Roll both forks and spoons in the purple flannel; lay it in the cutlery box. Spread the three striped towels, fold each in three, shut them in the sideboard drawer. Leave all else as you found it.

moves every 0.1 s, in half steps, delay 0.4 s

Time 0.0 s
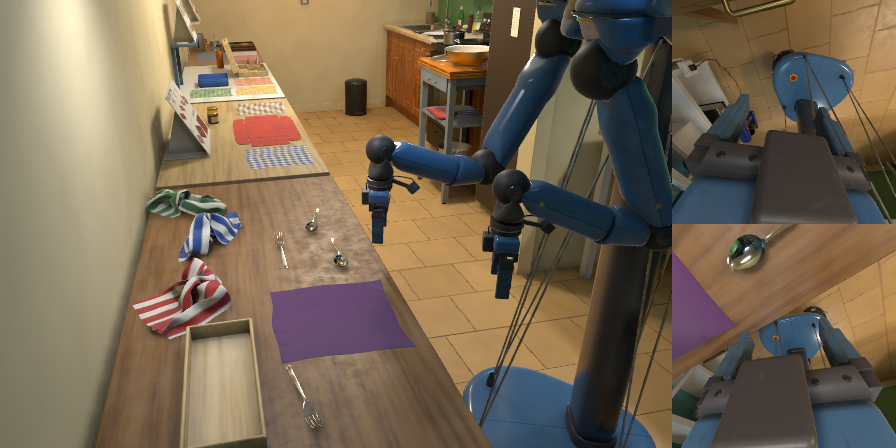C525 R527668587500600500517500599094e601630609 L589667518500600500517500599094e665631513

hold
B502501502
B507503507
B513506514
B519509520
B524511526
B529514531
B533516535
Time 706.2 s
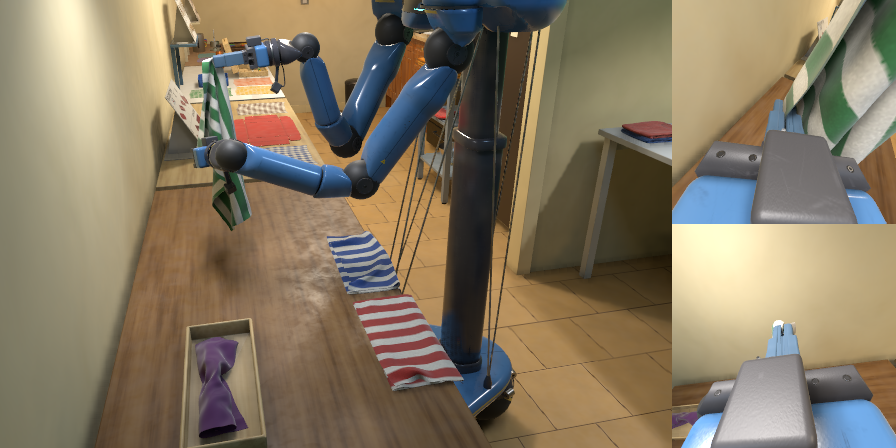C525 R423557612402510480480500598002e506622651 L407617610447524581584500555006e514624576

hold
hold
hold
hold
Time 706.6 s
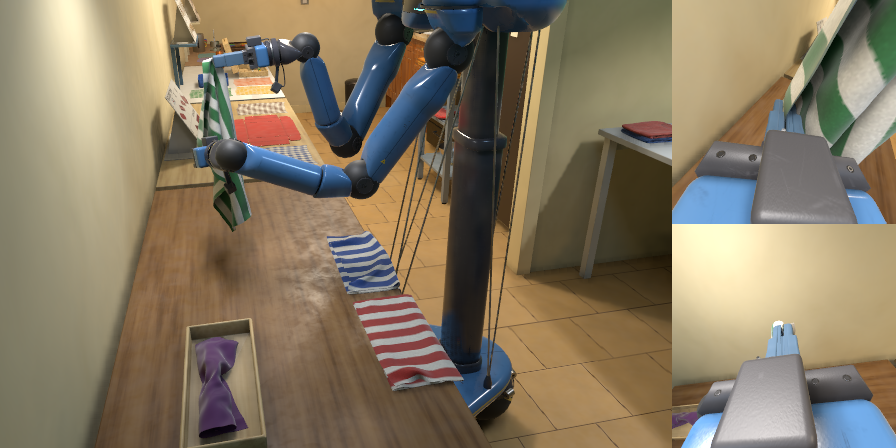C525 R423557612402510480480500598002e506622651 L407617610447524581584500555006e514624576

hold
hold
hold
hold
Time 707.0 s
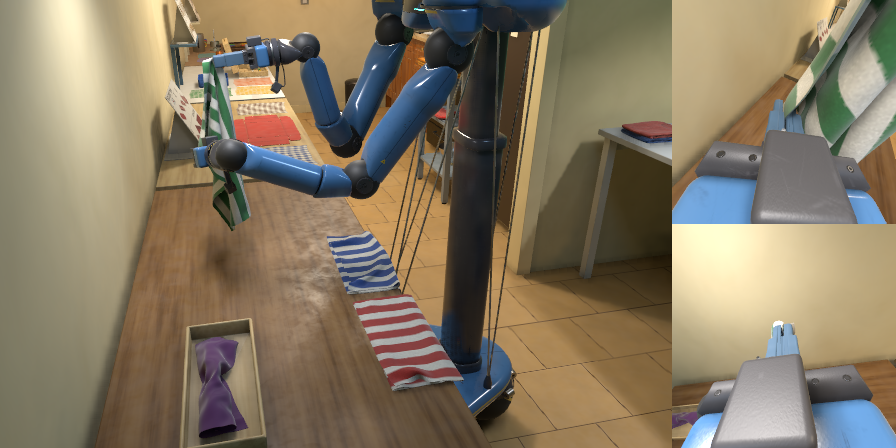C525 R423557612402510480480500598002e506622651 L407617610447524581584500555006e514624576

hold
hold
hold
hold
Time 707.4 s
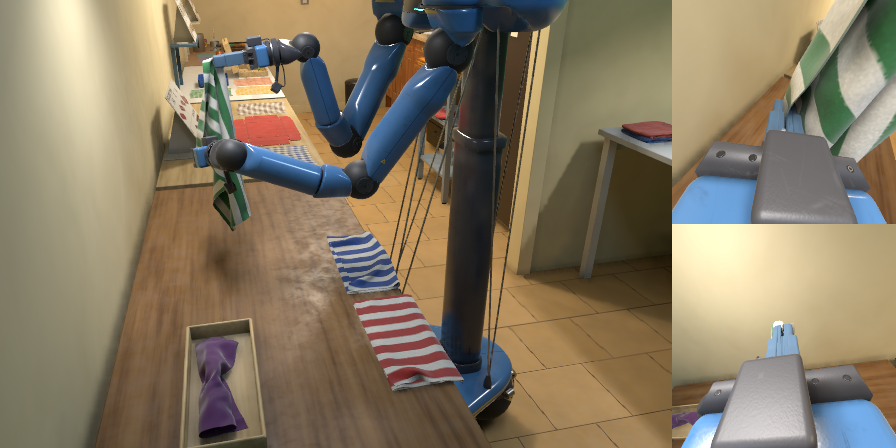C525 R423557612402510480480500598002e506622651 L407617610447524581584500554006e514624576

hold
hold
hold
hold
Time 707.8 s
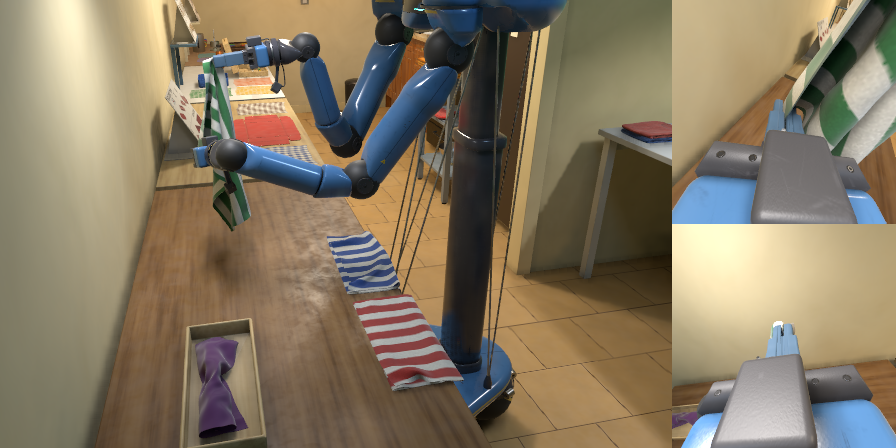C525 R423557612402510480480500598002e506622651 L407617610447524581584500555006e514624576

L500498500
hold
hold
hold
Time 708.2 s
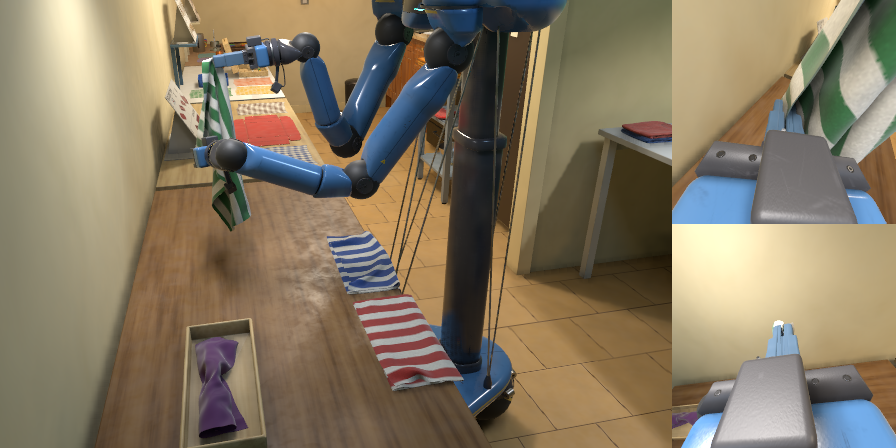C525 R423557612402510480480500598002e506622651 L407617610447524581584500554006e514624576

hold
hold
hold
hold
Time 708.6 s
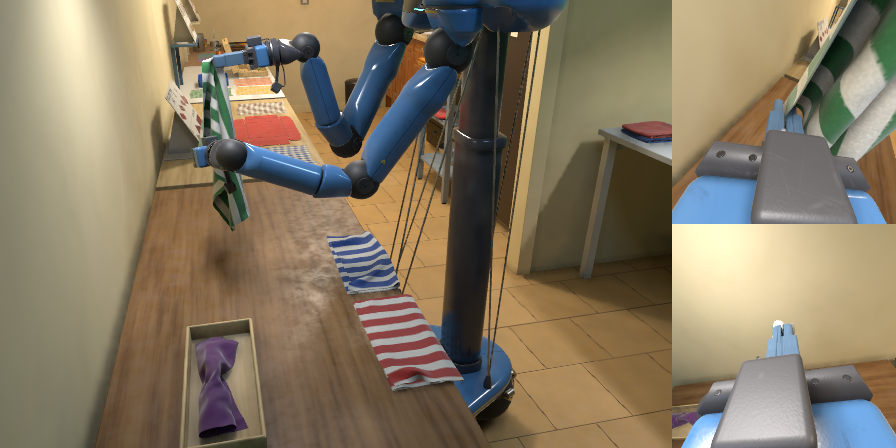C525 R423557612402510480480500598002e506622651 L407617610447524581584500555006e514624576

hold
hold
R501500498
hold
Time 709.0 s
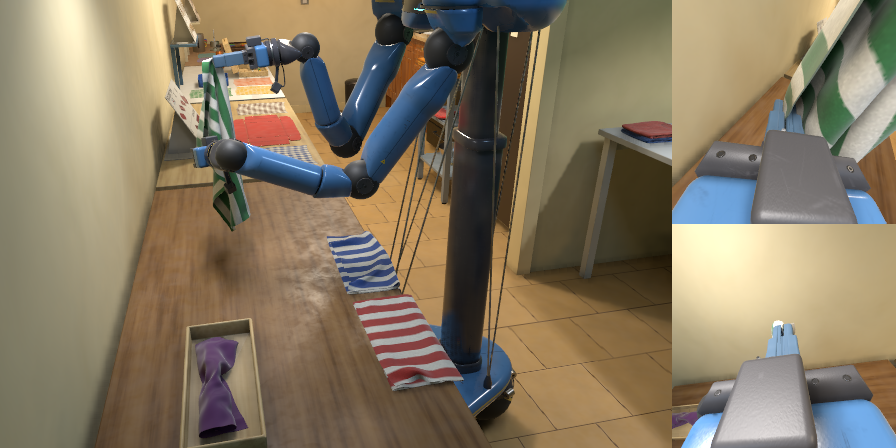C525 R423557612402510480480500598002e506622651 L407617610447524581584500555006e514624576

hold
hold
hold
hold
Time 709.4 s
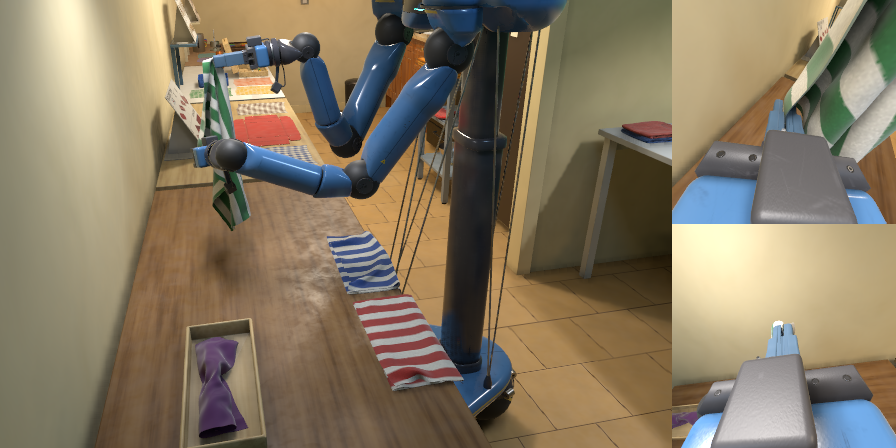C525 R423557612402510480480500598002e506622651 L407617610447524581584500555006e514624576

hold
hold
hold
hold
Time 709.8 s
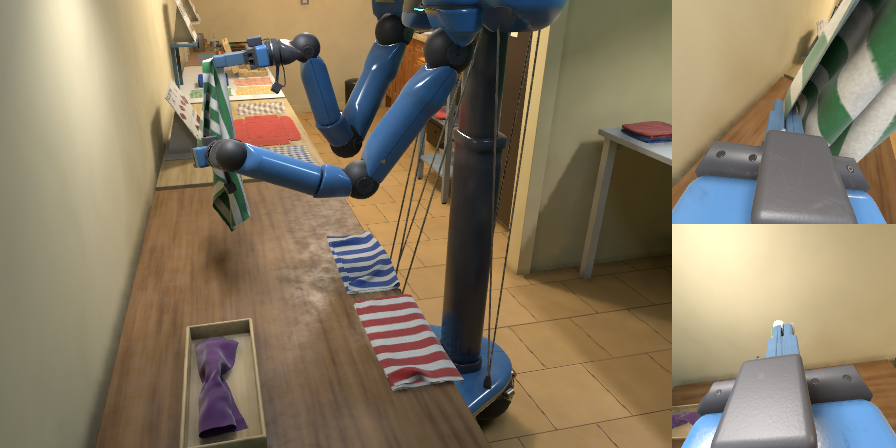C525 R423557612402510480480500598002e506622651 L408616611449523583585499553006e514624576

hold
hold
hold
hold
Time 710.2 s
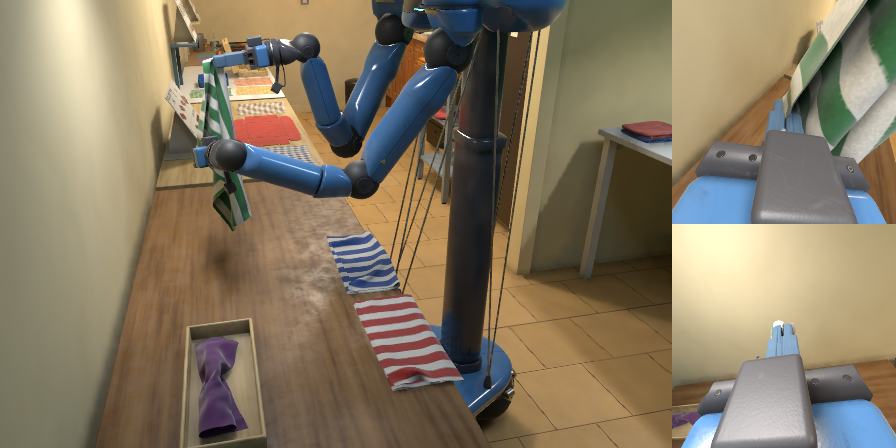C525 R423557612402510480480500598002e506622651 L407617610447524581584500554006e514624576

hold
hold
hold
hold
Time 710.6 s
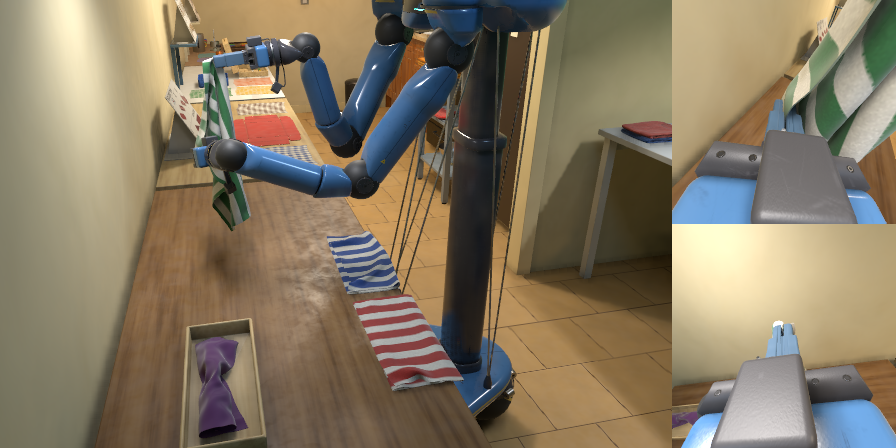C525 R423557612402510480480500598002e506622651 L407617610447524581584500554006e514624576

hold
hold
hold
hold
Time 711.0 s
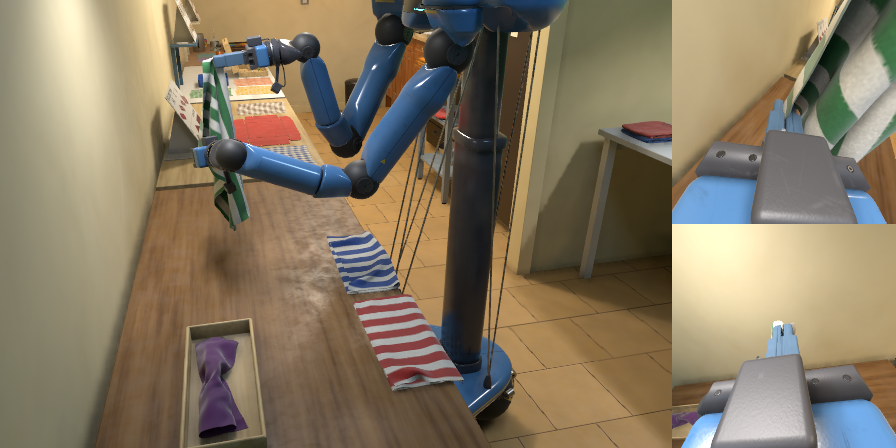C525 R423557612402510480480500598002e506622651 L407617610447524581584500554006e514624576

hold
hold
hold
hold
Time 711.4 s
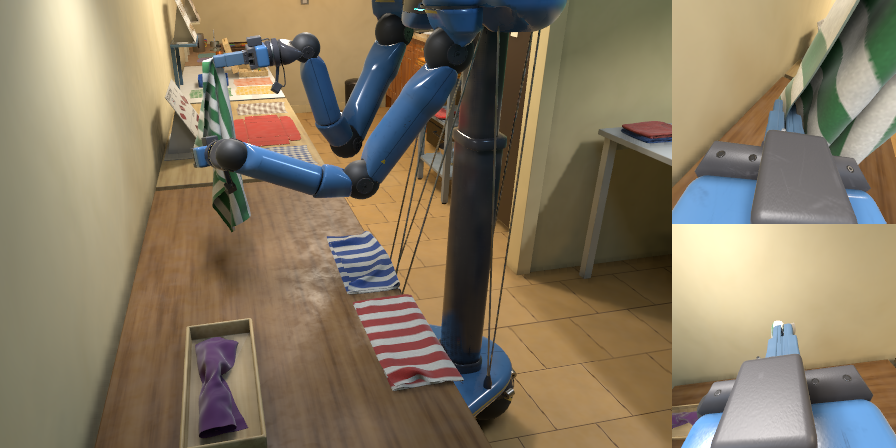C525 R423557612402510480480500598002e506622651 L407617610447524581584500555006e514624576

hold
hold
hold
hold
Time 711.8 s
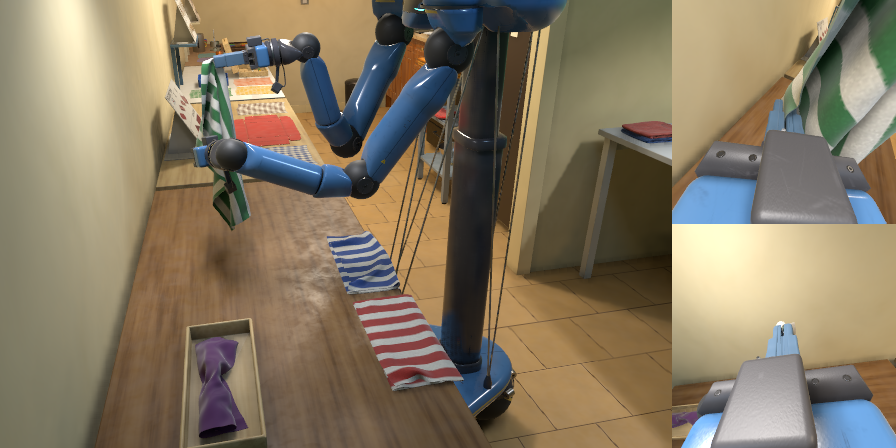C525 R423557612402510480480500598002e506622651 L407617610446524581583500555006e514624576

hold
hold
hold
hold
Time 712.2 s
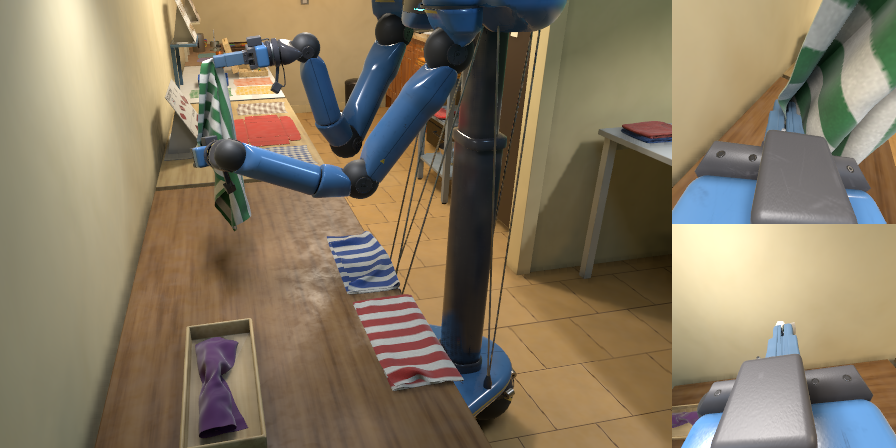C525 R423557612402510480480500598002e506622651 L407617610447524582584500554006e514624576

hold
hold
hold
hold
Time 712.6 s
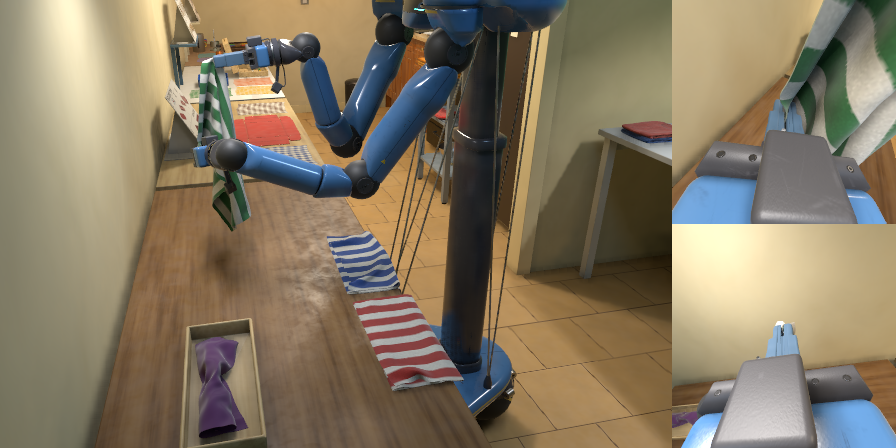C525 R423557612402510480480500598002e506622651 L407616610446524581583501555006e514624576

hold
hold
hold
hold
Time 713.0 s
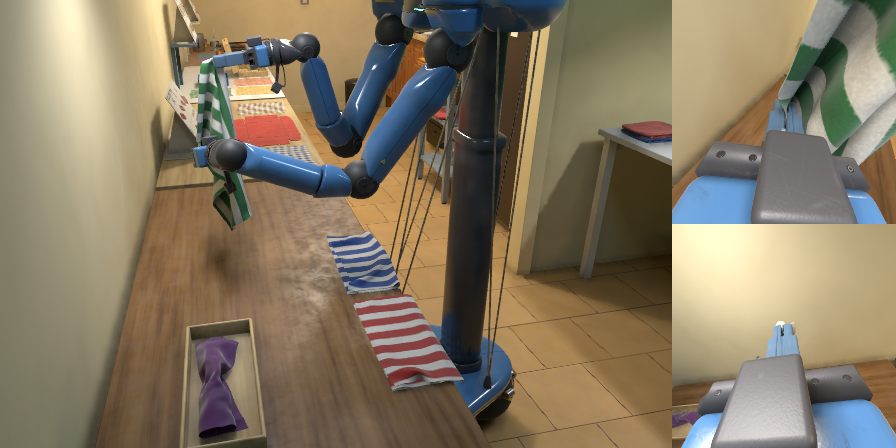C525 R423557612402510480480500598002e506622651 L407617610447524581584500555006e514624576

hold
hold
hold
hold
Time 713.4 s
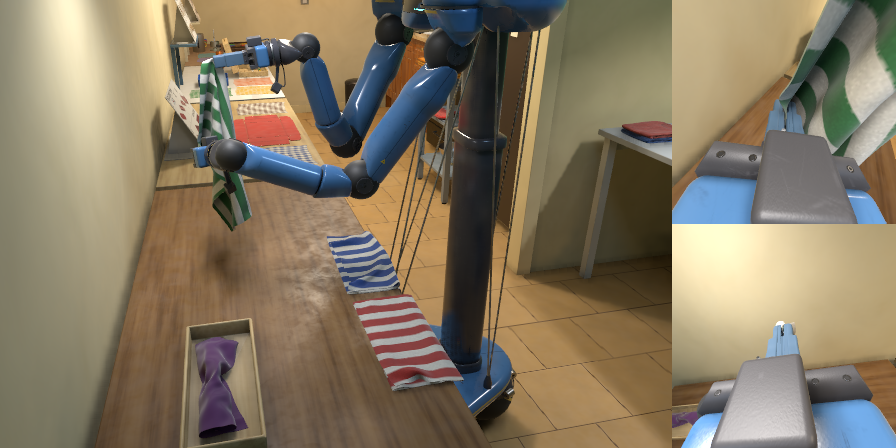C525 R423557612402510480480500598002e506622651 L407617610447524581584500555006e514624576

hold
hold
hold
hold
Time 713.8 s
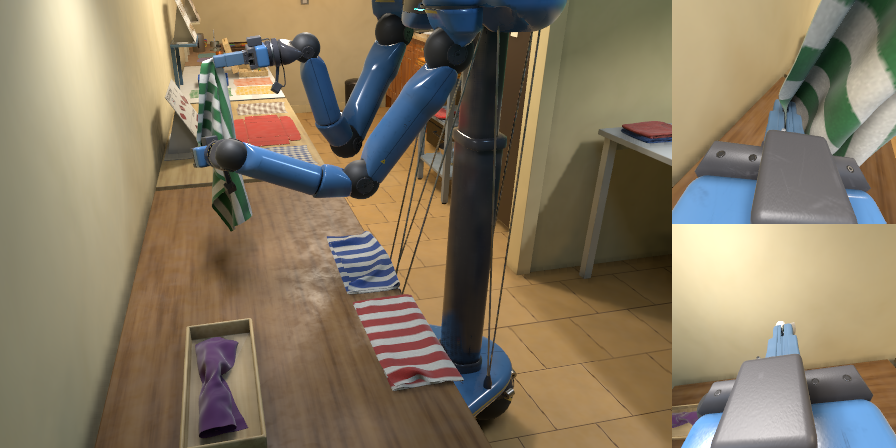C525 R423557612402510480480500598002e506622651 L407617610447524581584500554006e514624576

hold
hold
hold
hold
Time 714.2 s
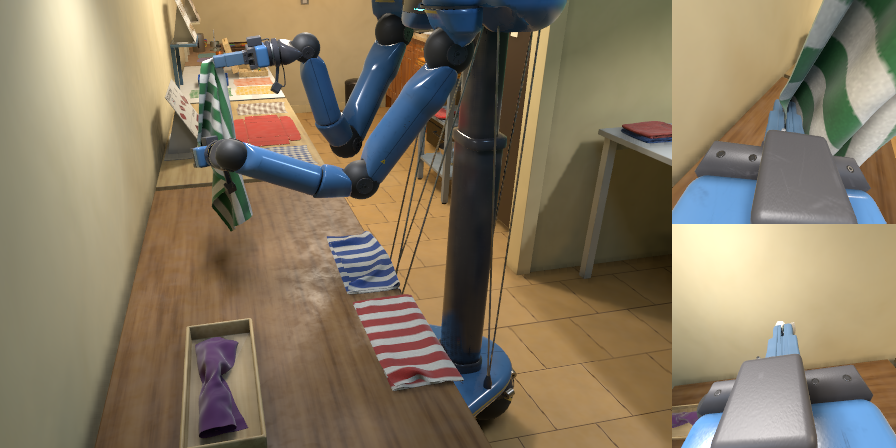C525 R423557612402510480480500598002e506622651 L407617610447524581584500555006e514624576

hold
hold
hold
hold
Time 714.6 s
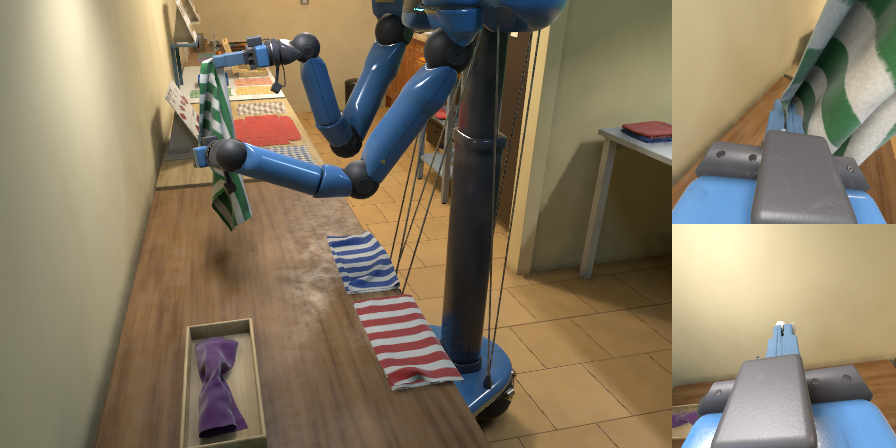C525 R423557612402510480480500598002e506622651 L407617610447524581584500555006e514624576

hold
hold
hold
hold
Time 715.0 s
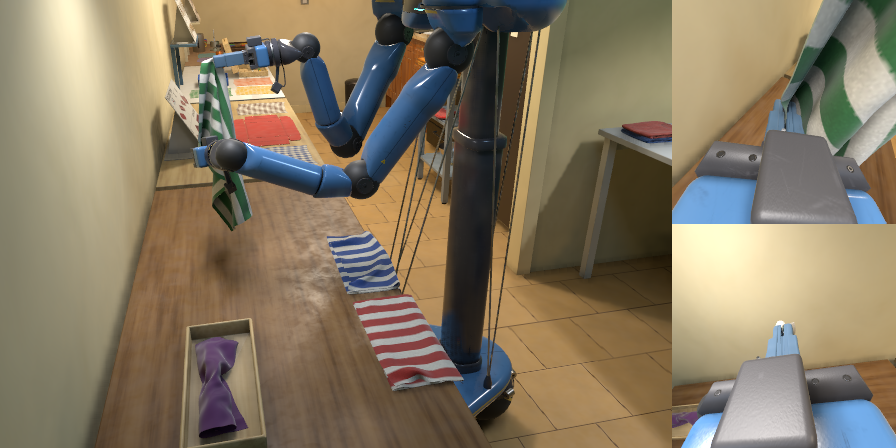C525 R423557612402510480480500598002e506622651 L407617610447524581584500555006e514624576

hold
hold
hold
hold
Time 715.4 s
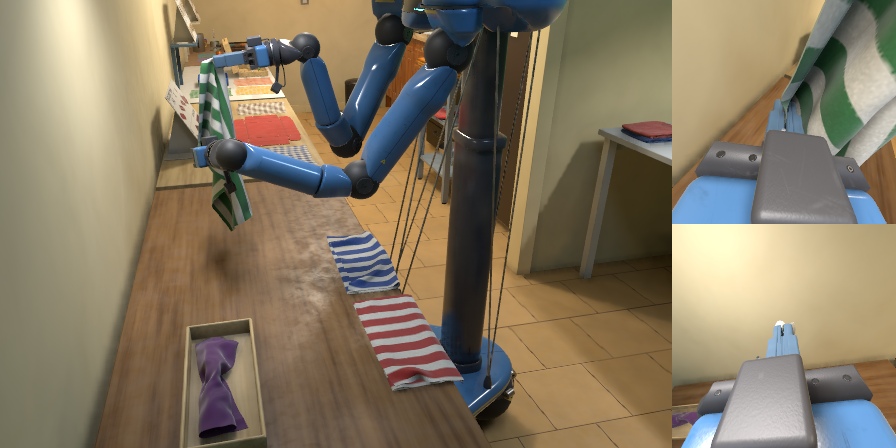C525 R423557612402510480480500598002e506622651 L407617610447524581584500555006e514624576

hold
hold
hold
hold
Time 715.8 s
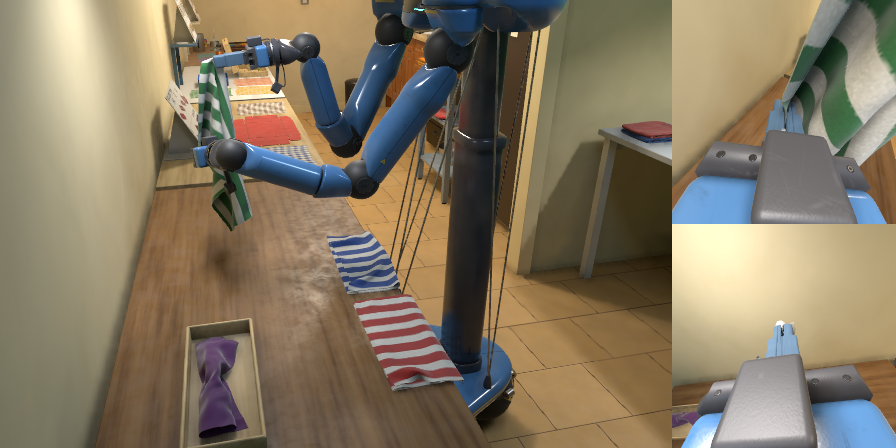C525 R423557612402510480480500598002e506622651 L407617610447524581584500555006e514624576

hold
hold
hold
hold
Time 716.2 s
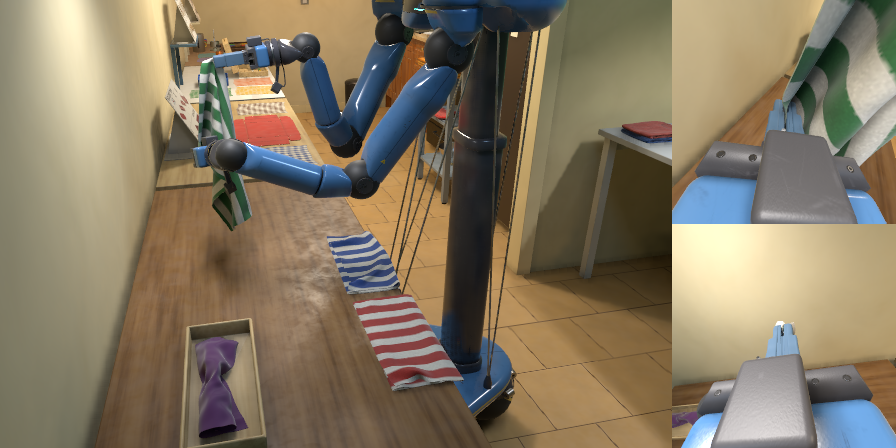C525 R423557612402510480480500598002e506622651 L407617610447524581584500555006e514624576

hold
hold
hold
hold
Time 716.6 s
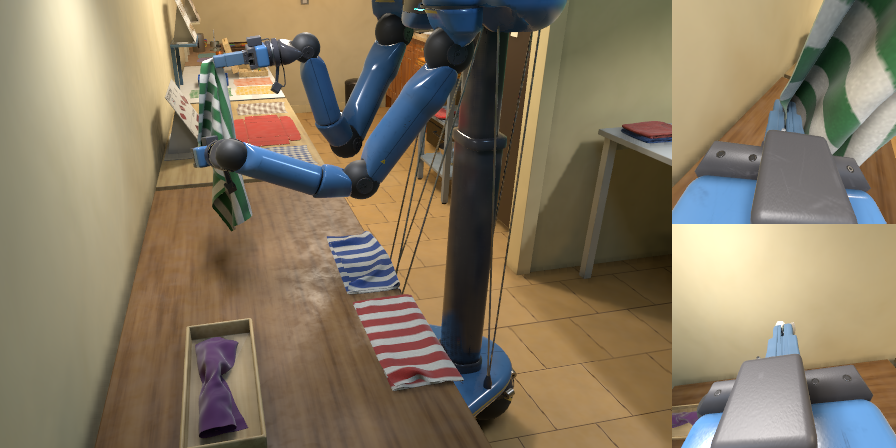C525 R423557612402510480480500598002e506622651 L407617610447524581584500555006e514624576

hold
hold
L501498498
R500498503 L504496495499498502500
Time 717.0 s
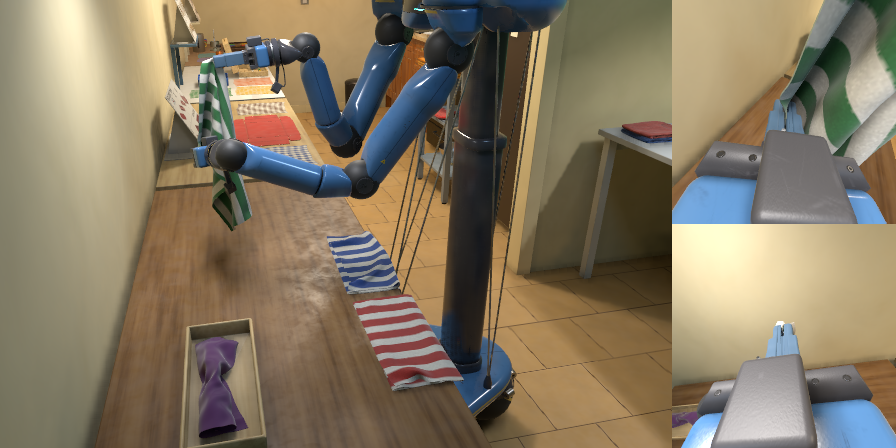C525 R423557612402510480480500598002e506622651 L407617610447524581584500555006e514624576

R499500504 L508492489498496503500
R498500509 L516486479495496506500
R499500514 L521478468492494511500
R500500517 L524472461490490513500
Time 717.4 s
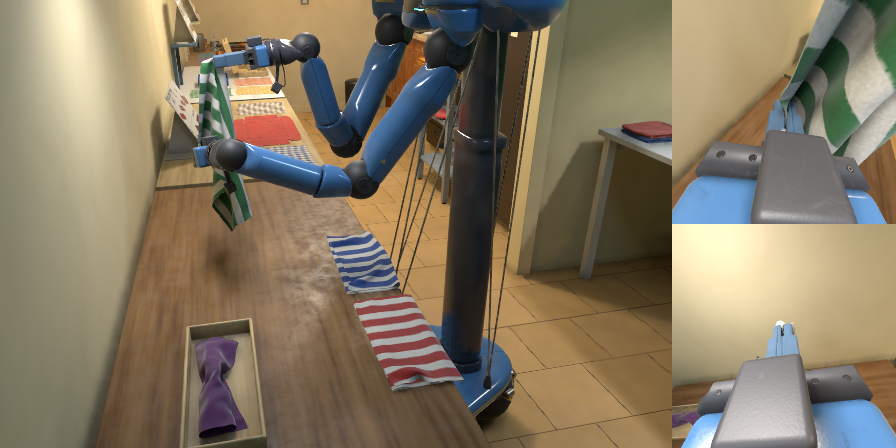C525 R423557612402510480480500598002e506622651 L407616610446524581583501555006e514624576

R498500519 L526470462489490514500
R496502519 L524468465488490516500
R494502521 L520470467485486516500
R495502524500502497500 L517468468481484518500
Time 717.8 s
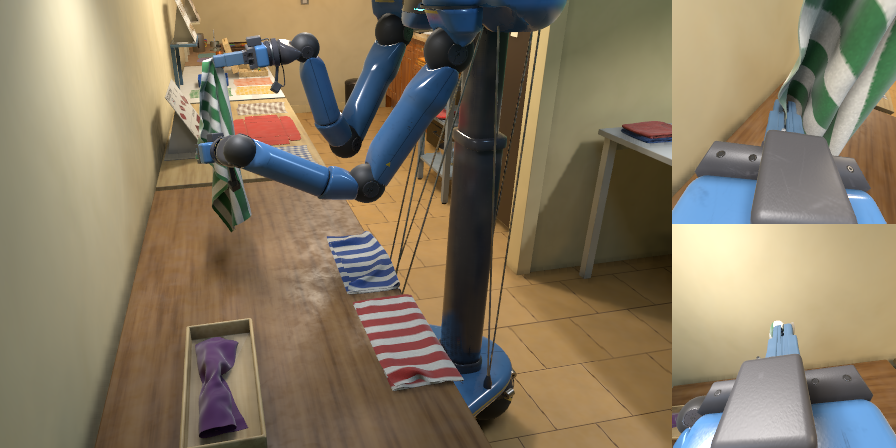C525 R423558615402510480480500598002e506623652 L411612603440525576580510559006e519627575

R498502523 L517468470478486519500
R498502523 L518470473480486517500
R496504522 L516470475480484517500
R496502522 L512468477478484519500
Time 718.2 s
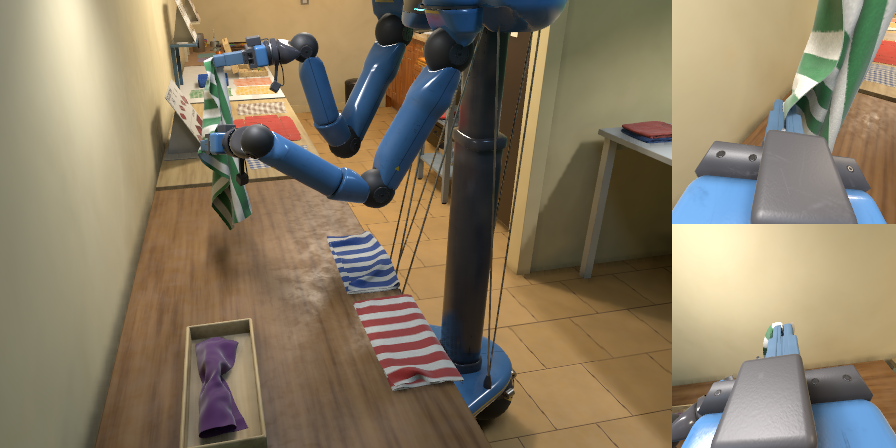C525 R422558619403511481481500598002e505623655 L416605595430525566571527565006e524630574

R496502522501500498500 L512468481480484517500
R496502522 L511468486478484516500
R496504519 L510470490476486512500
R497504518 L510470493474486511500
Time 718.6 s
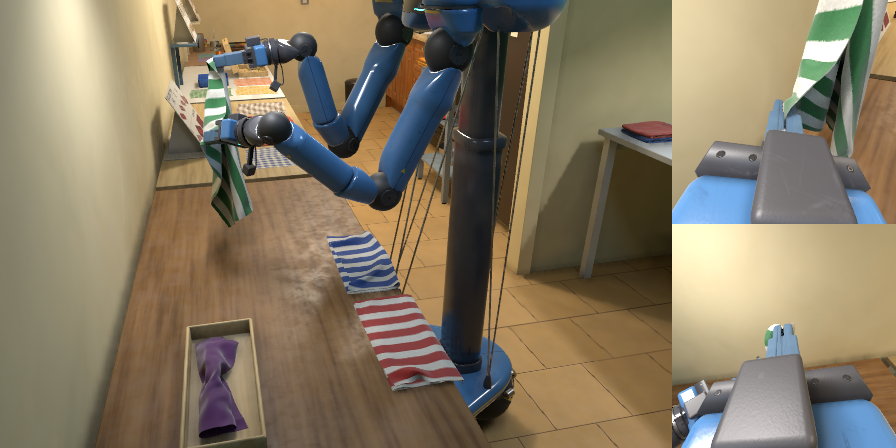C525 R421559624403511481481500598002e505624657 L419599590421525555560545566006e527632575

R497502518 L510470493474484511500
R497502518 L509470492474484508500
R497504518500500497500 L509470492474486508500
R498504516 L509470494474486508500
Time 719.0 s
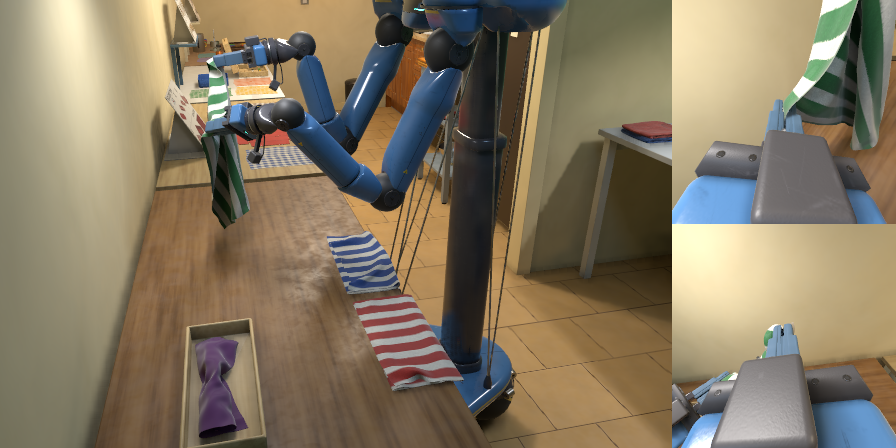C525 R420560628403512481481500598002e504625660 L421592587412524542547562563006e530633576

R498504516 L509470494474486508500
R498504516 L509470494474486508500
R498502513 L508470496474484508500
R498502513 L508468496472484507500
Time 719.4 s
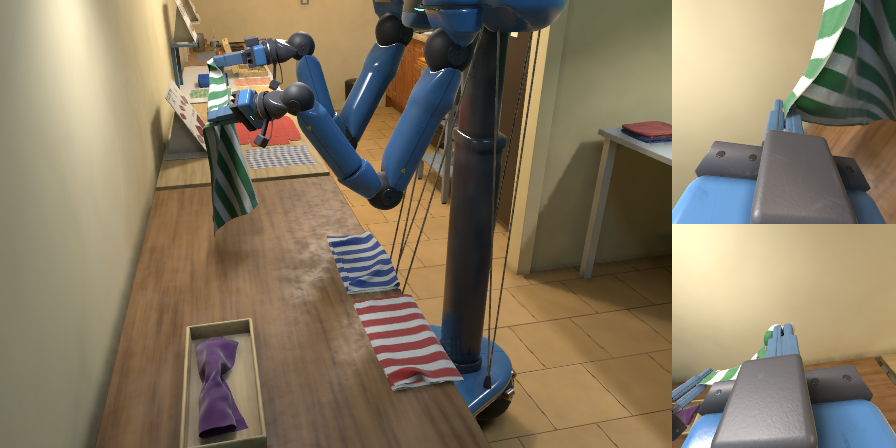C525 R419561632403513481480500598002e503626662 L424586585407524526535577553006e529633578

R498504513 L508468496472486504500
R498504513 L508468499473486502500
R498502513 L507470500473486500500
R498502513 L507468500471488498500
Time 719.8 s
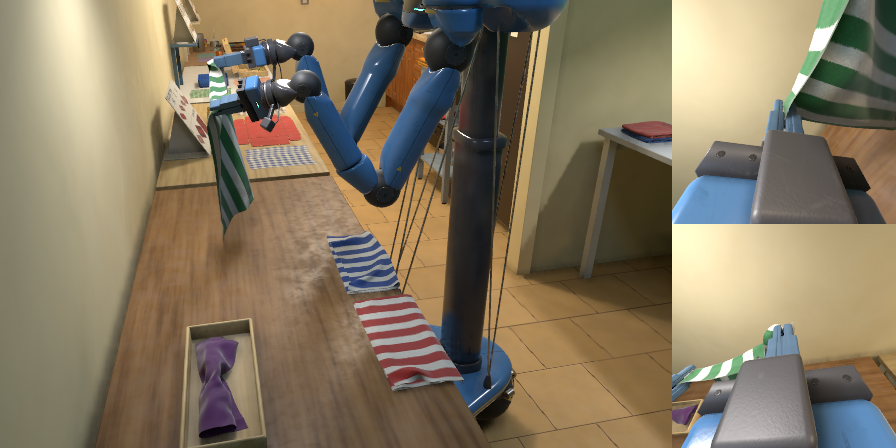C525 R419561635403514481481500598002e503626664 L425579584403523510525588540006e527632581

R499502512 L509470502471488498500
R500502510 L508474503474488498500
R500502507 L506474502478488499500
R498500506 L504482501486492499500
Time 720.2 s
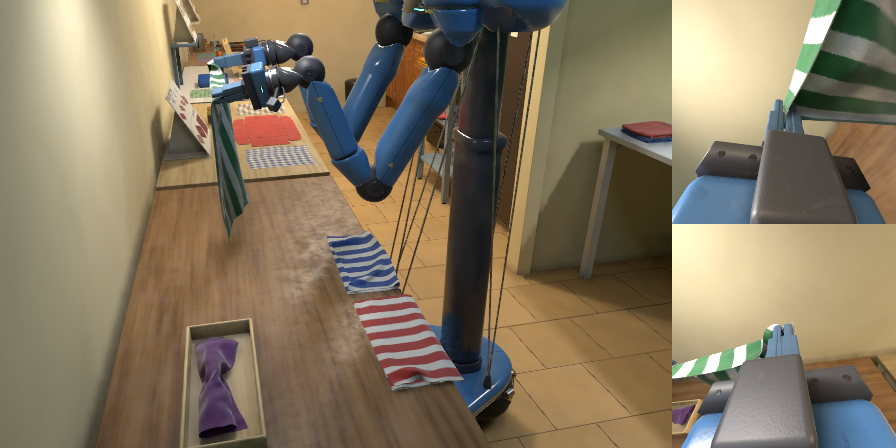C525 R418563639403514481481500598002e503627667 L427571583403522494520596520006e521629586

R499500504 L502490501491496498500
hold
hold
hold
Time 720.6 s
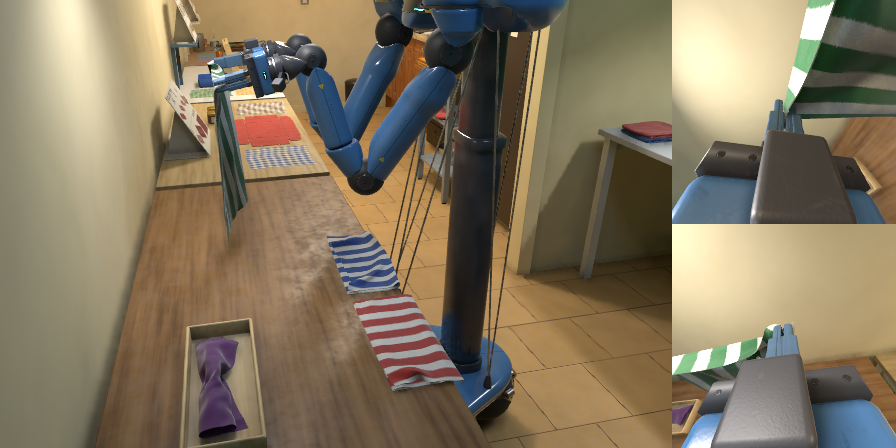C525 R418563640403513481481500598002e504628668 L429566584404521482520598506006e517627590

hold
hold
hold
hold
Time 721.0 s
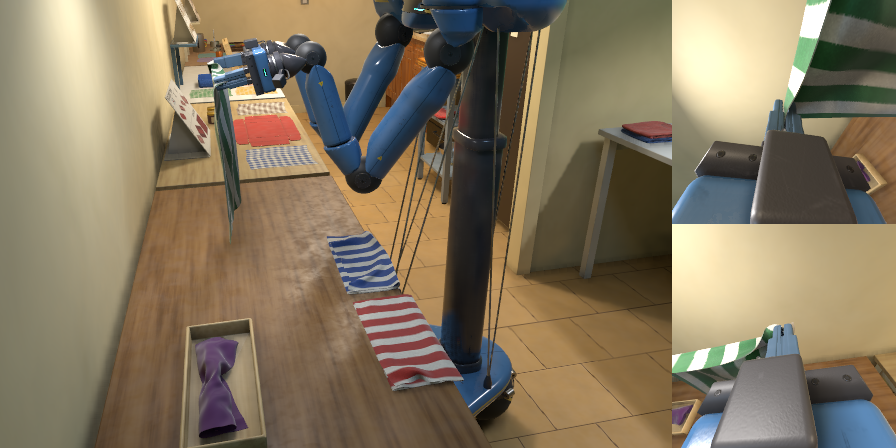C525 R418563641403514481481500598002e504628668 L429566584404521481521598504006e517626591

hold
hold
hold
hold
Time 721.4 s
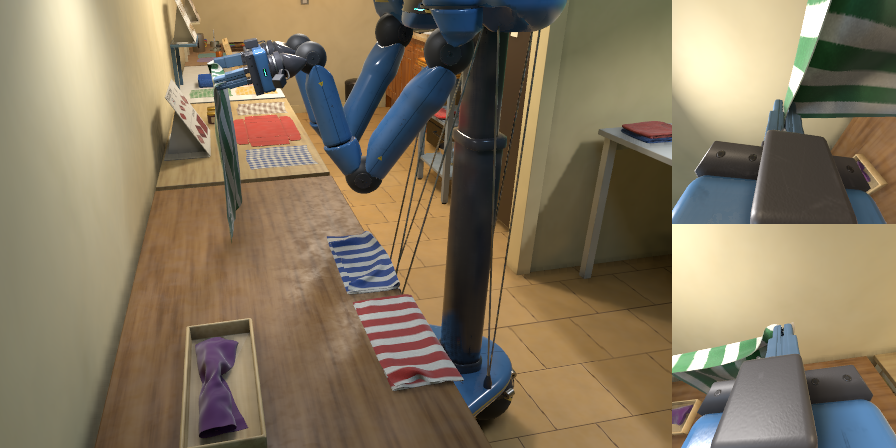C525 R418563641403514481481500598002e504628668 L429566584404521481521598504006e517627591

hold
hold
hold
hold
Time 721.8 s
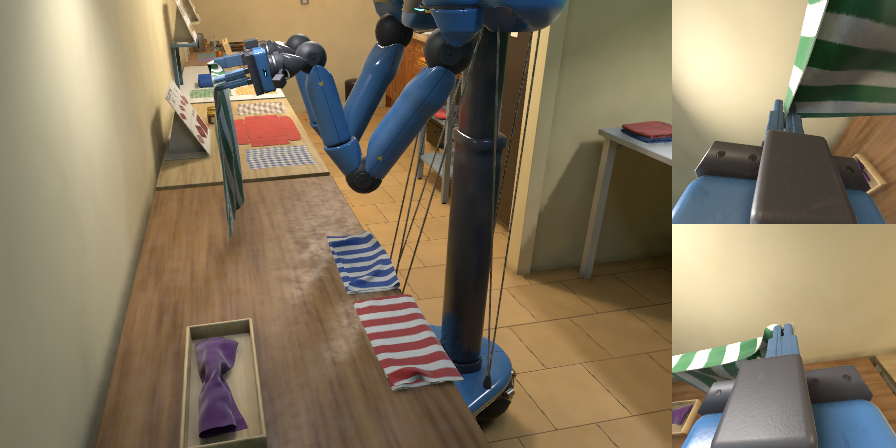C525 R418563641403514481481500598002e504628668 L429566584404521481521598504006e517627591

hold
hold
hold
hold
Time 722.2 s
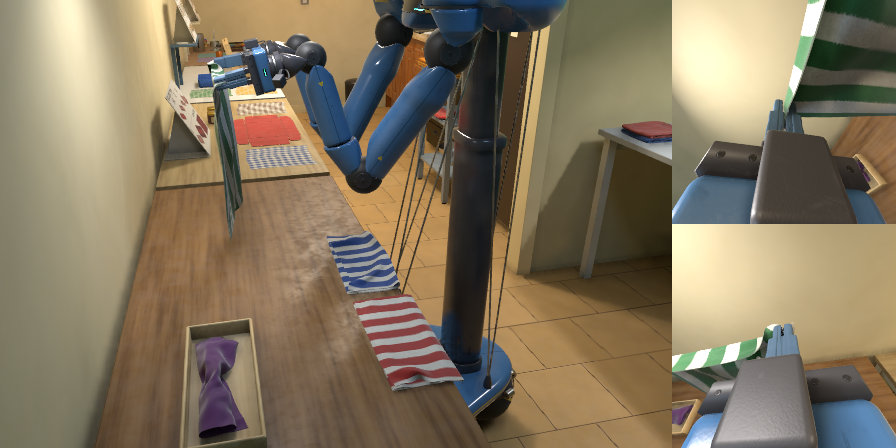C525 R418563641403514481481500598002e504628668 L429566584404521481521598504006e517627591

hold
hold
hold
hold
hold
